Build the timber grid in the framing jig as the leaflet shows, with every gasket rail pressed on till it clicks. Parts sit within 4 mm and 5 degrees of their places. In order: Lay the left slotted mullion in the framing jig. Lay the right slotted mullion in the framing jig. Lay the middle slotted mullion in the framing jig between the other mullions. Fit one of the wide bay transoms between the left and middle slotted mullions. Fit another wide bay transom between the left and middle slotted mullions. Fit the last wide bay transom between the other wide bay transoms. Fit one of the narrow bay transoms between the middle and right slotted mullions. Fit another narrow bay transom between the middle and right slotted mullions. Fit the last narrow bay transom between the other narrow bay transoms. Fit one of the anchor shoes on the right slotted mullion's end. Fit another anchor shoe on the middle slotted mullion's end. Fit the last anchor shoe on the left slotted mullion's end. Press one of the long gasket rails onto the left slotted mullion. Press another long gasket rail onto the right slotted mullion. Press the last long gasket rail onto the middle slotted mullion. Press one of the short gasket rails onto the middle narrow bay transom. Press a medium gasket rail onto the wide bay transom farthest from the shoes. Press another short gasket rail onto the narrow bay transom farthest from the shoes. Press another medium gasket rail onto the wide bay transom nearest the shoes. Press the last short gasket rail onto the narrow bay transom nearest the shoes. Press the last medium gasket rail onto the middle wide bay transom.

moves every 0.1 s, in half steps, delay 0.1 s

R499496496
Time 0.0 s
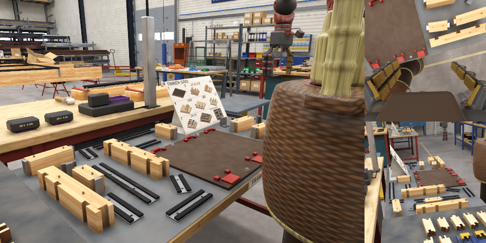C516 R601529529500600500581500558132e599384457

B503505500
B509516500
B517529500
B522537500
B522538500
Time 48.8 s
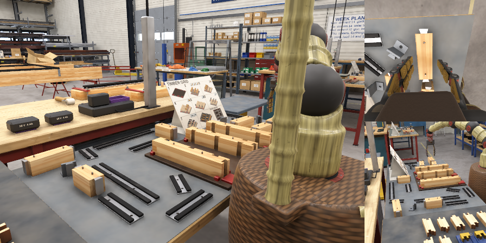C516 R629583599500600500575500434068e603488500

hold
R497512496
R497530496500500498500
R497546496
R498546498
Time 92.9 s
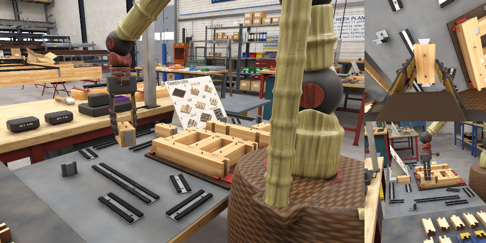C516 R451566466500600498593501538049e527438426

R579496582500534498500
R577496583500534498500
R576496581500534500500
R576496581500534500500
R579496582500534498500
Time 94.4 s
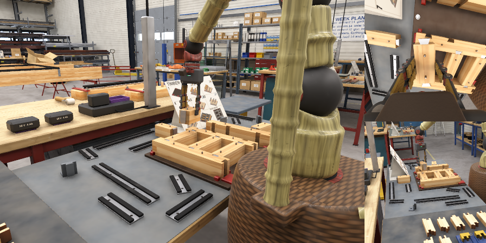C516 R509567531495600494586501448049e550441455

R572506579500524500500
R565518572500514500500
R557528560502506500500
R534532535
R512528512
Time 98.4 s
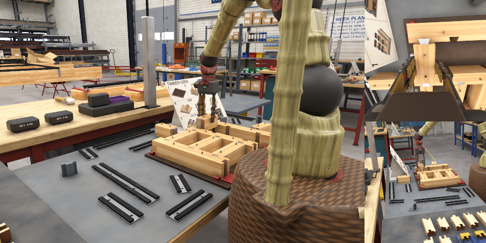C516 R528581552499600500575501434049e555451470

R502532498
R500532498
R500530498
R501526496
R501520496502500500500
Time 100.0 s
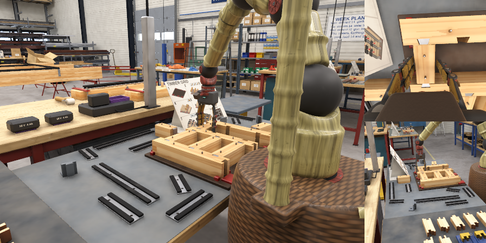C516 R528593552500600501575501434063e553457474

R502454498500500500505
R512426500
R531418503
R563428512500504500500
R592456515498506498500
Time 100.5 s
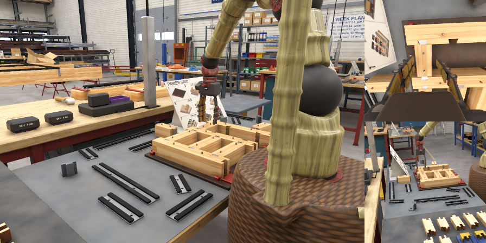C516 R531581553500600501575501434063e556451470

R608478516498506498500
R610486518500508500500
R612492518500508500500
R610494516500508498500
R610496516500508498500
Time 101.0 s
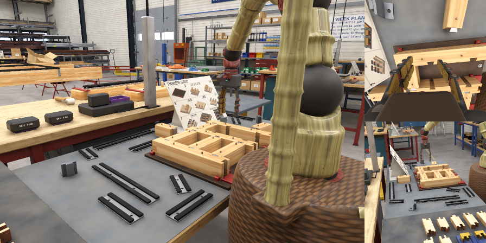C516 R558575558499600500570501429068e569448470

R608498516502506498500
R610502516502506498500
R608506515500508498500
R600516514
R583526513
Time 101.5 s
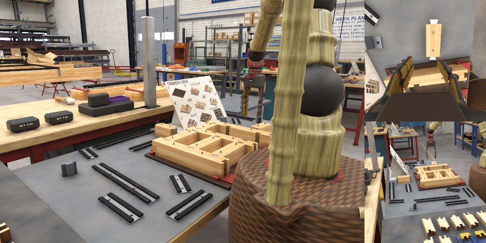C516 R587576563499600500566500425068e581451473

R550532508502502498500
R518530501
R499518496
hold
hold
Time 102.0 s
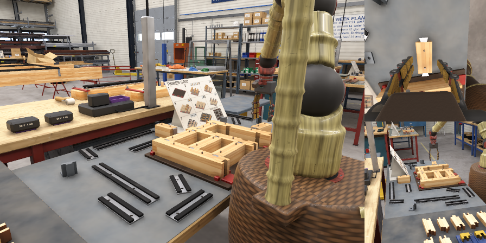C516 R599583565500600500564500423068e587456478

hold
R502514498
R500532500
R500546498
R500546500
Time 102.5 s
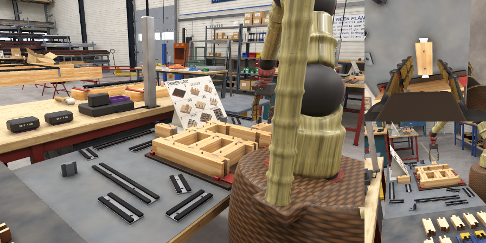C516 R599587565500600500564500423068e587458479

R499538496
R499526496
R499512496502498500500
Re497518505
hold
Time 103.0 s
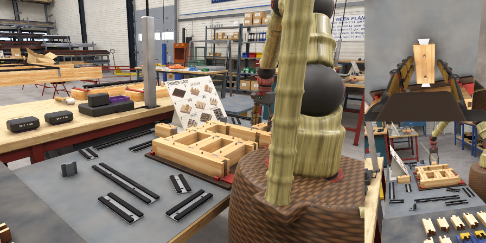C516 R599596565500600500565500424068e588463482

R500496498500500500469
hold
R500496498
hold
hold
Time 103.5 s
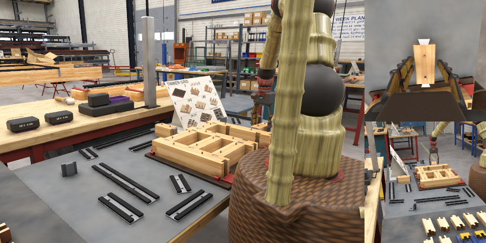C516 R599596565500600500565500424068e588463482

hold
hold
hold
hold
hold
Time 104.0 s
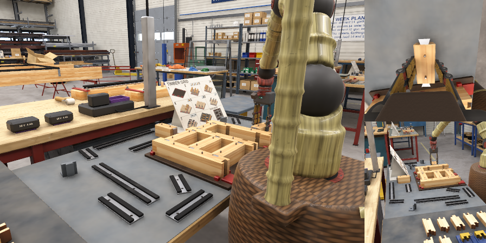C516 R599596565500600500565500424049e588463482

hold
hold
hold
hold
R499478496
R499458496
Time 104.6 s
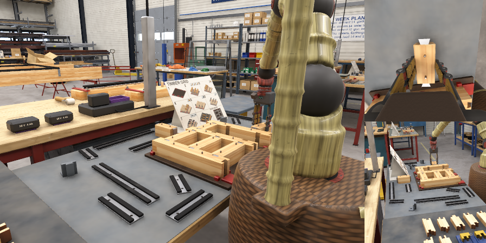C516 R599596565500600500565500424049e588463482

R497428492
R493410483500498498500
R485400468502496498500
R476406451502494498500
R466424433502492498500
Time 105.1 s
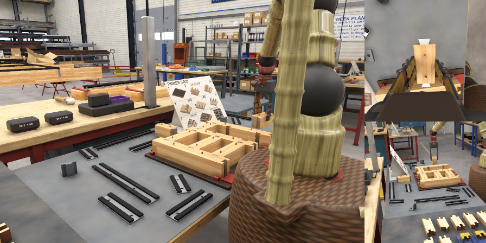C516 R598579562501600501566500425049e586452473

R460444419502492498500
R455464410502494498500
R452478407502494498500
R453488402500492498500
R453496402500492498500
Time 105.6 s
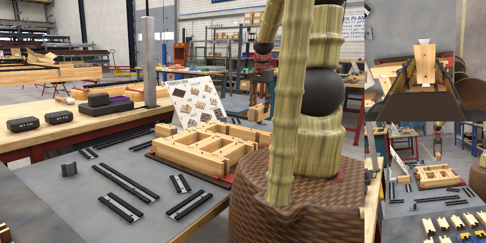C516 R587567541504600505571501429049e579437453

R453502402500494498500
R454506404502494498500
R458516416
R466526431500498500500
R481532457
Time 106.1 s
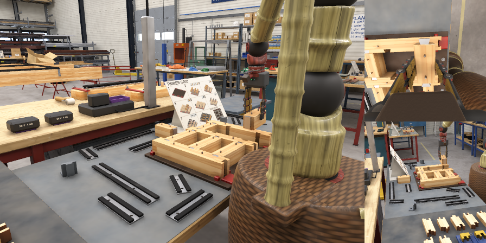C516 R575569517506600507574500433049e574431434

R493528483
R500516498
R502504498
Re500506498
hold
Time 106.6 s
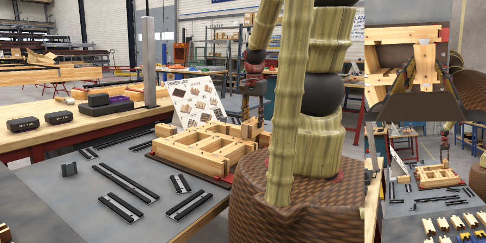C516 R573576512505600506575500433049e574432435

hold
hold
R500500500500498500500
R502504500
R502506500
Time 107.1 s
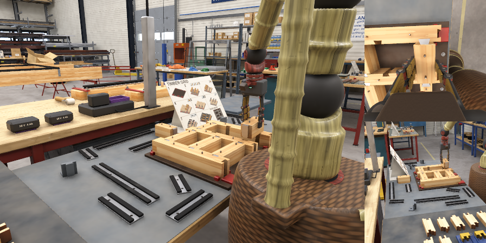C516 R573576512505600506575500434049e574432434

R502506498
R500506498502500500500
R497506496
R497504494500500500500
R497502494498500502500
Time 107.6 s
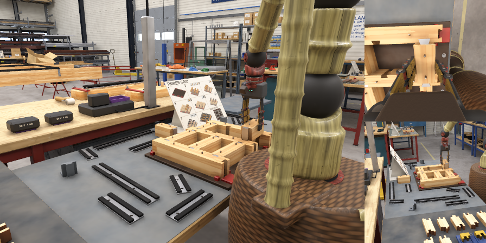C516 R573578512505600507575500434049e574433436

R500502498495500505500
R502504500493500507500
R504508501493500507500
R504506501495500505500
R502500500496500503500
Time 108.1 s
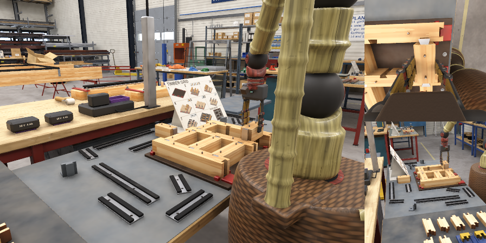C516 R573581512501600502575501434049e575435440

R500496498
hold
hold
R500508498
R500522498
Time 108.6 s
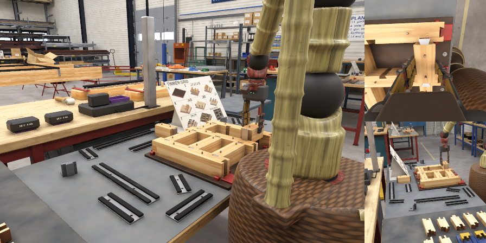C516 R573581512500600500575500434049e575435441

R500532498
R502532498
R501532496
R499528496
R499520496
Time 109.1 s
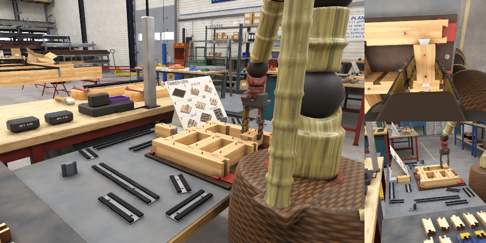C516 R573590513500600500575500434049e575439447

R500512498500500500514
R500504498
hold
hold
hold
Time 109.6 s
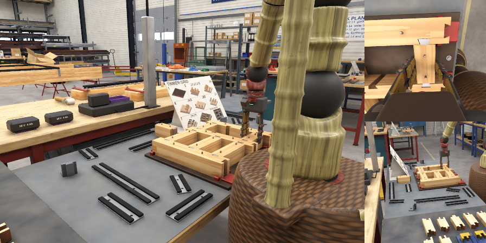C516 R573593513500600500575500434050e575441449

R499498496
hold
hold
hold
R500476498
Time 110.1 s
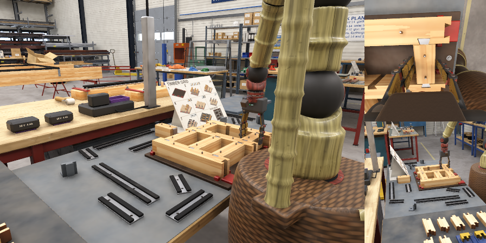C516 R573594512500600500575500434063e575441449

R498454498500498500505
R488428504
R475418510500496500500
R451430524500486500500
R429456536500474500500
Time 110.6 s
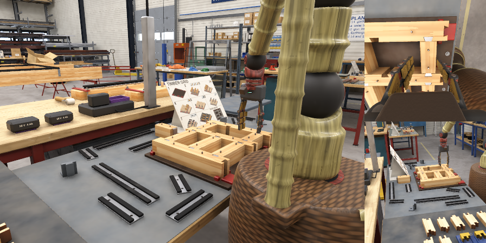C516 R570579514500600501577501436068e574435442

R421478539498466500500
R425486539500462500500
R431492534500462500500
R431494534500462502500
R429496534500462502500
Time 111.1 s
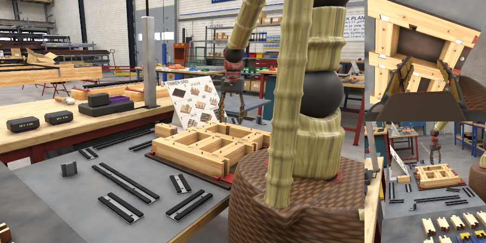C516 R550575524501600500593499463068e567436446

R429498534500462502500
R429496536500462502500
R431496536500462502500
R431498534502462502500
R431498534502462502500
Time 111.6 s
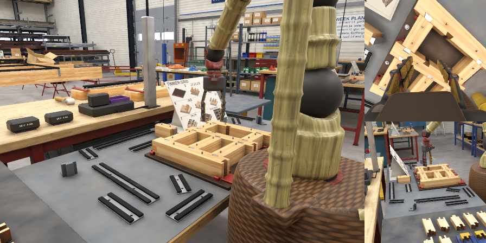C516 R531575534501600500600499498068e558441455

R431496536500462502500
R431496536500462502500
R431498534500462502500
R431496534502462502500
R431498534502462502500
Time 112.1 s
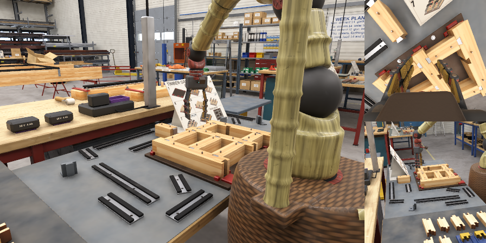C516 R513575544500600500595500533068e549447463

R431498536500462502500
R431500534500462500500
R429500536500462500500
R427502536502464502500
R425506539502466502500
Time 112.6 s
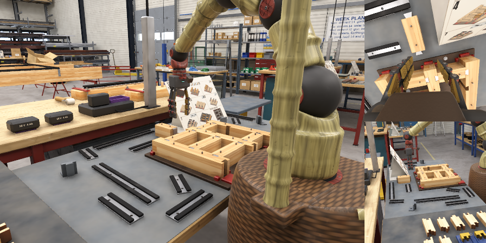C516 R493575554501600499577500563068e539457471

R425516537500474502500
R433528534500486502500
R459534521502494502500
R485530509
R502514500
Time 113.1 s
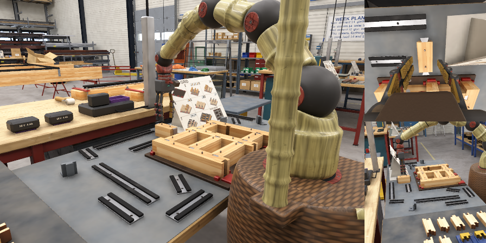C516 R477582562501600500566500575068e528471479

hold
hold
hold
hold
R502498500
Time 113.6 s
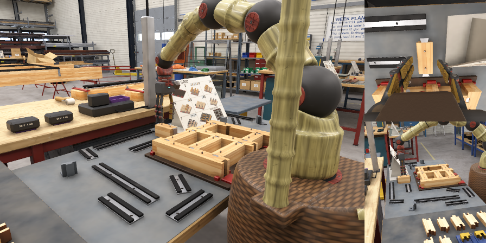C516 R478584562500600500566500575068e528471479

hold
R504498499
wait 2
R502496500
hold
R502504498
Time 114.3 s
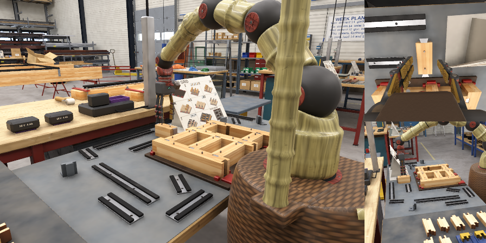C516 R478584562500600500566500575068e528472479

R501520496
R501536496
R501546496
R502542498
R504532497
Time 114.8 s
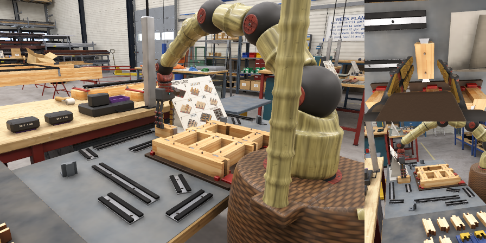C516 R478592562500600500566500575068e527475481

R504518497
hold
R502498500
R502496500500500502469
hold
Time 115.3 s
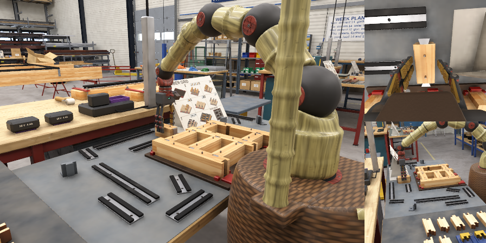C516 R478596562500600500566500575068e527478482

R502496498500500500500
hold
hold
hold
hold
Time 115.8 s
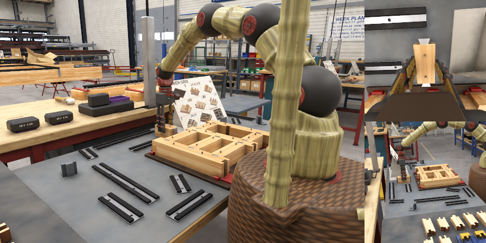C516 R478596562500600500566500575049e527477482

hold
hold
hold
hold
hold
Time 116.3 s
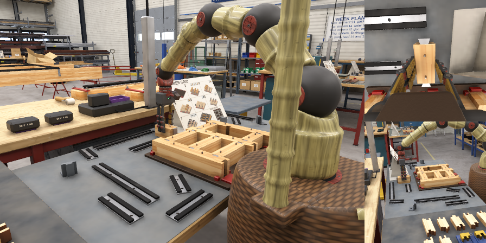C516 R478596562500600500566500575049e527477482

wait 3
R502496498
hold
hold
R502476498
R502452498500502500500
R504422499500510500500
R507408495500518500500
R509408494500528500500
R511420490498536498500
